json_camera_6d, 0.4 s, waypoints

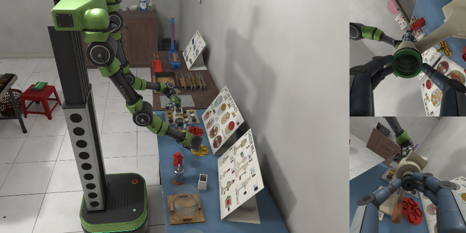R 31 52 1710, -12 -59 80, 78 -56 -30, 20, tips 0 -19 144, 12 17 146, -12 19 146. L 18 -32 1825, 12 58 -81, 60 60 52, 50, tips 0 33 145, 12 -34 146, -12 -33 146. Base. Camera 1961, 3 -81 -58
{"right": {"position": [0.031, 0.052, 1.710], "rotation": [-0.621, -0.586, -0.522, 0.776, -0.557, -0.298], "gripper": 0.020, "thumb": [0.000, -0.019, 0.144], "index": [0.012, 0.017, 0.146], "middle": [-0.012, 0.019, 0.146]}, "left": {"position": [0.018, -0.032, 1.825], "rotation": [-0.788, 0.547, 0.282, 0.604, 0.602, 0.522], "gripper": 0.050, "thumb": [0.000, 0.033, 0.145], "index": [0.012, -0.034, 0.146], "middle": [-0.012, -0.033, 0.146]}, "base": [0.000, 0.000, 0.000]}

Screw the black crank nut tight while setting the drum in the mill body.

{"right": {"position": [0.033, 0.054, 1.710], "rotation": [-0.777, -0.448, -0.443, 0.618, -0.678, -0.399], "gripper": 0.025, "thumb": [0.000, -0.021, 0.144], "index": [0.012, 0.019, 0.146], "middle": [-0.012, 0.021, 0.146]}, "left": {"position": [0.019, -0.030, 1.825], "rotation": [-0.888, 0.426, 0.172, 0.444, 0.697, 0.563], "gripper": 0.035, "thumb": [0.000, 0.000, 0.133], "index": [0.012, -0.003, 0.136], "middle": [-0.012, -0.005, 0.138]}, "base": [0.000, 0.000, 0.000]}
